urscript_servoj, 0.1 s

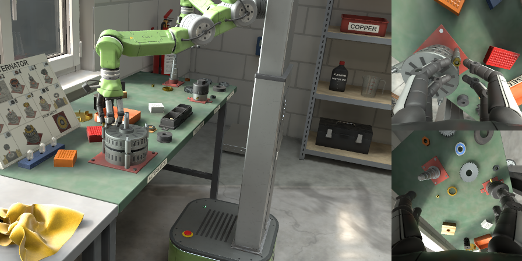R joints 34 -29 89 50 125 141 -60, 397 -412 242, 0 0 -100, -87 49 0, 126, tips 19 -83 141, 18 82 142, -18 83 142, -18 -83 141. L joints 47 -29 86 32 34 -106 126, 342 474 114, 0 0 -100, 75 -66 1, 23, tips 18 19 146, 18 -20 147, -18 -19 146, -18 20 147. Torso joints 778. Base. Camera -297 1672 614, 26 -90 -36, -95 -30 8
servoj([0.5988, -0.5058, 1.5554, 0.8669, 2.1850, 2.4694, -1.0502]) # right
rq_move(0) # right
set_thumb([0.019, -0.083, 0.141]) # right
set_index([0.018, 0.082, 0.142]) # right
set_middle([-0.018, 0.083, 0.142]) # right
set_ring([-0.018, -0.083, 0.141]) # right
servoj([0.8190, -0.5144, 1.4942, 0.5524, 0.5954, -1.8566, 2.1954]) # left
rq_move(208) # left
set_thumb([0.018, 0.019, 0.146]) # left
set_index([0.018, -0.020, 0.147]) # left
set_middle([-0.018, -0.019, 0.146]) # left
set_ring([-0.018, 0.020, 0.147]) # left
set_torso([0.778])
set_base([0.000, 0.000, 0.0000])

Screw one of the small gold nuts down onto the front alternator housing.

servoj([0.5989, -0.5103, 1.5697, 0.8550, 2.1881, 2.4654, -1.0470]) # right
set_index([0.018, 0.083, 0.142]) # right
set_ring([-0.018, -0.084, 0.141]) # right
servoj([0.8042, -0.5109, 1.5024, 0.5424, 0.5936, -1.8571, 2.5073]) # left
rq_move(209) # left
set_middle([-0.018, -0.020, 0.146]) # left
set_ring([-0.018, 0.019, 0.146]) # left
set_torso([0.776])
